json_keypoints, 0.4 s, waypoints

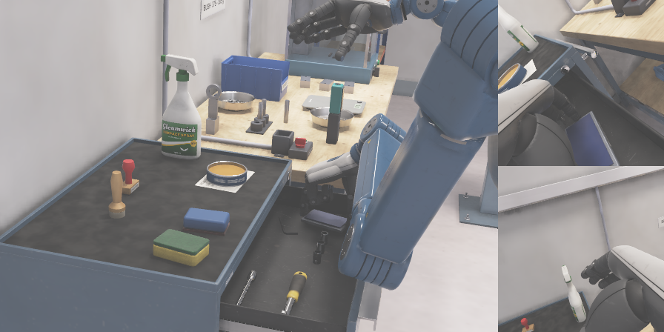R 829 -9 1301, -3 81 -58, 97 17 20, 136, tips 21 -15 175, 30 148 177, 6 149 178, -18 150 173, -40 147 146. L 722 -9 881, 0 0 -100, -87 -50 0, 72, tips 21 -4 177, 21 -129 179, 9 -64 89, -14 -61 79, -31 -59 72. Camera -553 1012 1631, 79 -49 -36, -50 -86 5
{"right": {"points": [832.2, -106.4, 1371.0, 753.5, -22.3, 1286.0, 904.4, 4.5, 1316.5], "thumb": [21.2, -15.5, 175.3], "index": [29.9, 148.4, 177.0], "middle": [5.6, 149.2, 177.9], "ring": [-17.8, 149.7, 172.7], "little": [-39.9, 147.0, 145.9]}, "left": {"points": [722.0, -8.9, 1000.7, 682.2, -31.6, 880.6, 761.8, 14.4, 880.7], "thumb": [20.7, -3.7, 177.2], "index": [21.3, -129.5, 178.6], "middle": [9.0, -64.4, 89.2], "ring": [-14.3, -60.9, 79.3], "little": [-31.0, -59.0, 72.2]}}

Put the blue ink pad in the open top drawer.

{"right": {"points": [831.8, -106.7, 1371.2, 753.2, -22.5, 1286.1, 904.1, 4.3, 1316.8]}, "left": {"points": [721.6, -7.2, 990.0, 689.4, -26.6, 869.8, 755.9, 11.9, 870.3], "thumb": [21.2, -15.1, 177.5], "index": [22.0, -118.1, 179.1], "middle": [9.0, -64.5, 89.2], "ring": [-14.6, -61.0, 78.8], "little": [-30.4, -58.9, 72.9]}}
